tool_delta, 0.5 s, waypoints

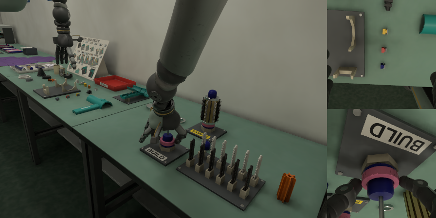R 26 356 618, 10 88 46, -97 -1 25, 47, tips 0 -34 145, 23 82 144, 0 30 146, -23 78 145. L -489 221 1117, 0 100 0, 71 0 -70, 126, tips 0 76 145, 23 -74 147, 0 -74 147, -23 -74 147. Base. Camera 404, 2 38 93, 100 -4 0

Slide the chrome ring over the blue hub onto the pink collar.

R500500466500500500512t500495500i500518488m500507500r500518489 L500500500 B500500500
